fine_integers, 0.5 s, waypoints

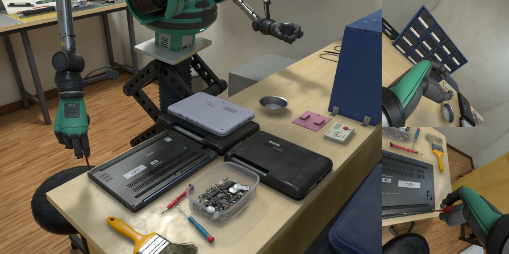R 132 -635 88, -17 8 -98, 68 -71 -17, 10, tips 15 32 124, 23 58 126, 6 56 125, -10 43 56, -22 42 51. L 363 212 207, 37 -93 -2, -93 -36 -3, 42, tips 15 -18 124, 23 -75 126, 6 -75 125, -10 -40 66, -21 -39 60. Base. Camera 765 -1092 584, -47 72 -51, 84 54 -2
13221,-63534,8753,-27781,-11297,1907,979,1522,3205,12438,2345,5797,12556,638,5571,12468,-984,4349,5584,-2158,4229,5051,36288,21175,20684,14862,-10491,14896,4179,1451,-1808,12449,2322,-7485,12555,588,-7489,12541,-1017,-4043,6611,-2140,-3876,5964,0,0,0

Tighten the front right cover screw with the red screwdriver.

13266,-63399,8771,-28227,-9909,1766,57,1818,4903,11939,2245,4994,12255,631,5274,12367,-994,4358,5571,-2118,4236,5049,36320,21126,20671,14873,-10494,14887,4202,1455,-1816,12451,2321,-7490,12553,586,-7495,12537,-1022,-4052,6563,-2108,-3878,5962,4,3,5
